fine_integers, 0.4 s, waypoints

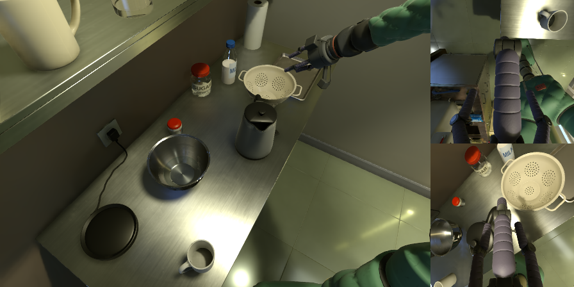R 232 -766 328, 50 -47 -73, -66 -75 3, 50. L 568 36 395, 0 0 -100, 0 -100 0, 102. Camera 476 -74 822, 2 -58 -82, -100 -4 1
23187,-76588,32826,25099,-9318,9775,4988,56804,3590,39452,-31392,-11,34,10200

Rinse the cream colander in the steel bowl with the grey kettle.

30491,-70035,36865,24330,-7697,9987,4987,56810,3597,39452,-31406,-10,15,10200
